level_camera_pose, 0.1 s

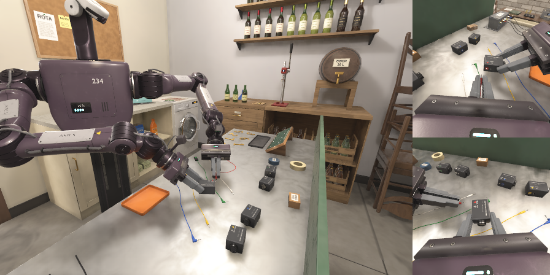R -17 352 556, 77 64 -3, -3 0 -100, 39. L 38 349 622, -1 52 -86, -100 0 2, 5. Camera 400, 0 32 95, 100 -1 0
R496588389577564497497500400039 L510587405499552414400500502005

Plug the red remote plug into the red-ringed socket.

R496588389577564497497500400000 L507587404497552414400500503000
